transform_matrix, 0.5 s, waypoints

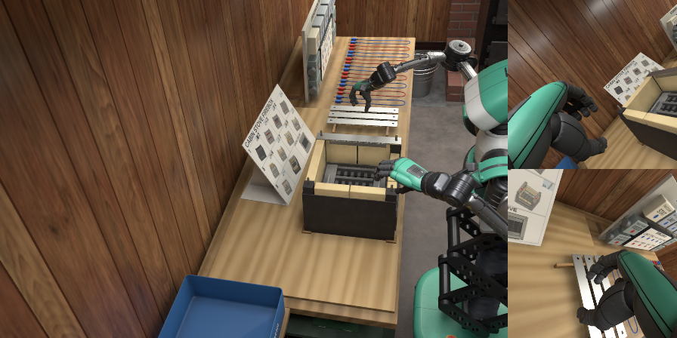R 511 -330 192, 2 -6 -100, 78 -62 6, 45, tips 15 17 125, 24 76 125, 6 77 125, -10 40 66, -22 39 60. L 360 361 407, 47 -33 -82, -68 46 -57, 42, tips 15 -18 125, 22 -75 126, 4 -75 125, -13 -76 122, -28 -77 109. Base. Camera 347 1456 1360, 27 -73 -63, -96 -26 -11
right matrix: 0.623 0.782 0.021 0.511 0.781 -0.621 -0.064 -0.330 -0.037 0.056 -0.998 0.192; gripper: 0.045; thumb: 0.015 0.017 0.125; index: 0.024 0.076 0.125; middle: 0.006 0.077 0.125; ring: -0.010 0.040 0.066; little: -0.022 0.039 0.060
left matrix: -0.569 -0.676 0.468 0.360 -0.822 0.462 -0.334 0.361 0.009 -0.575 -0.818 0.407; gripper: 0.042; thumb: 0.015 -0.018 0.125; index: 0.022 -0.075 0.126; middle: 0.004 -0.075 0.125; ring: -0.013 -0.076 0.122; little: -0.028 -0.077 0.109
base: 0.000 0.000 0.000

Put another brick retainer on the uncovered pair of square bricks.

right matrix: 0.945 0.327 0.009 0.515 0.326 -0.942 -0.073 -0.397 -0.015 0.072 -0.997 0.164; little: -0.021 0.039 0.060
left index: 0.021 -0.075 0.126; ring: -0.013 -0.075 0.122
